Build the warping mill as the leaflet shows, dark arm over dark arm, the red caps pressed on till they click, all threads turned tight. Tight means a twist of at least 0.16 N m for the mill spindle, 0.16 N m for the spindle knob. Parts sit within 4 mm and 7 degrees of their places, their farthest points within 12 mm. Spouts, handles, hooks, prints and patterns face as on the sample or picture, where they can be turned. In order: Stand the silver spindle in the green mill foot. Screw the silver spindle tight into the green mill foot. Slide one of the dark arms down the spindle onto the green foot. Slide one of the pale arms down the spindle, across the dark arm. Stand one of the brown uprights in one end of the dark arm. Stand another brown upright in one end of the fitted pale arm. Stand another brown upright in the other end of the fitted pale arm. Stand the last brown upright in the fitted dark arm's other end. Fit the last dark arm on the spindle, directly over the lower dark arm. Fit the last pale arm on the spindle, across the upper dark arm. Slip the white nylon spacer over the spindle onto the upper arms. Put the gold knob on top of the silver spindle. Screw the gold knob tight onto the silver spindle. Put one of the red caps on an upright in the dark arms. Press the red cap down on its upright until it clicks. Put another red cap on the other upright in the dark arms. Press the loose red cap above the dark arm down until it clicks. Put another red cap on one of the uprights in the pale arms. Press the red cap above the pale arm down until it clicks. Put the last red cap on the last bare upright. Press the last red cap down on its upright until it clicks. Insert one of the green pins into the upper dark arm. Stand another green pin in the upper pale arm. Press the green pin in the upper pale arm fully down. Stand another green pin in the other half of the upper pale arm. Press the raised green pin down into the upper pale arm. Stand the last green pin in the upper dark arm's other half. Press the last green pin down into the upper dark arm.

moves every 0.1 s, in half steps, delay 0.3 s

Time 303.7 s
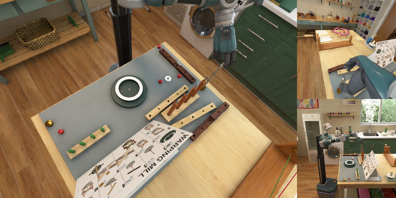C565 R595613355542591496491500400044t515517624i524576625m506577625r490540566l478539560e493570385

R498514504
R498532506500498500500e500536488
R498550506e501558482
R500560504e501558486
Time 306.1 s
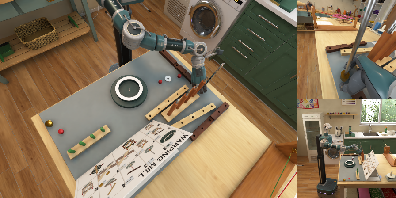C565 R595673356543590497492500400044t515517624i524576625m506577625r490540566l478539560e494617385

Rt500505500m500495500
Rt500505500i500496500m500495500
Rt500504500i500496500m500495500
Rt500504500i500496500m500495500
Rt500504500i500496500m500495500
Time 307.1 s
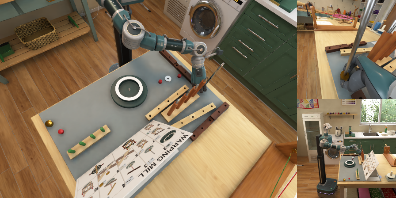C565 R595672356542590497492500400027t515526625i524568625m506567626r490540566l478539560e494617385

Rt501517495i499491498m500491497r500500497
Rr500500497l500500497
Rm500490497r500500497
Rr500500497l500500498
Rr500500497l500501498
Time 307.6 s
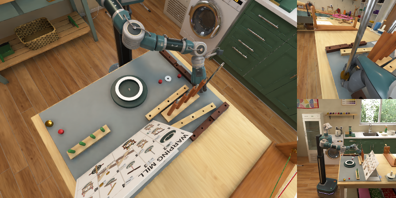C565 R595673356542590497492501400024t515528624i524567625m506567625r490540563l479539557e494617385

R498496502
R498482502r500501498l500501498
R500464502
R500444502
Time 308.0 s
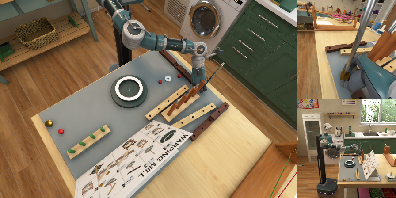C565 R595673356542590497492501400024t515528624i524567625m506566626r490540560l479540554e494617385

R498428502t503516496m499490496r499501498l500501499
R498410502e500454488
R498394502e502444488
R498388504t502517495m500491496r500502499e500440490
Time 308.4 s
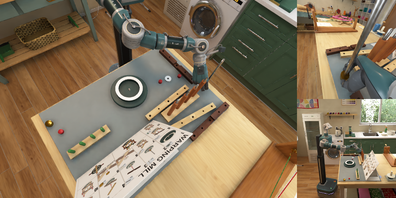C565 R596666356543590497492500400024t514527624i524567625m506566626r490541558l478541552e493614384

R496388502500498500500e502434492
R492386500500494500500
R484388499500490500500
R474392499500484500500e463412481
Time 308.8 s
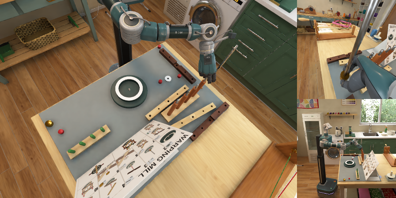C565 R595645356542590497492500400024t515527624i524567625m506566625r490542556l478542551e493603381

R466394497500474500500e449412476
R448402494500460500500e425450465
R432420491500448500500e406482458
R419446485500440500500e396502458
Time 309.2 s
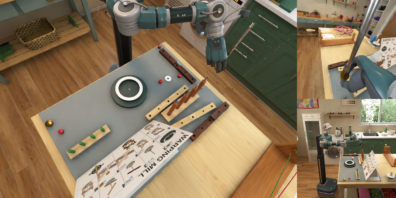C565 R592622355542591500500500400024t515527624i524566625m506566625r490543556l478542551e488588378

R413472487500434500500e394524462
R413496487502432500500e401540470
R416512489502432500500e411548479
R420530489500432500500e429556487
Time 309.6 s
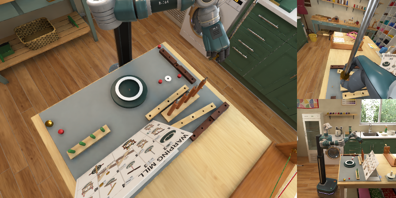C565 R579604354539591515535500406024t515527624i524567625m506566625r490543556l478542551e469581370

R420538489500432500500e444558492
R420546489500432500500e456556498
R420554491500432500500e474550499
R420558491500430500500e484544503
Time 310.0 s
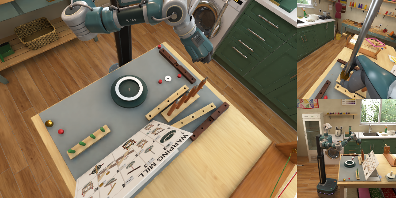C565 R559606351528591532576500435024t515527624i524566625m506566625r490543556l478542551e450590365

R420558493500430500500
R420560493500432502500t500517495i499493498m500492497
R420562493500432502500
R420560495500432502500
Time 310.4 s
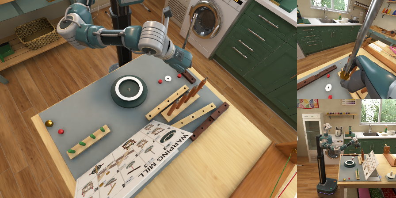C565 R541617349509591541598499480024t515527624i524567625m506566625r490543556l478542551e442601365

R418560495498430502500
R418562497498430502500
R420562497500432502500e516500501
R420560497500432502500t503517495e510484498
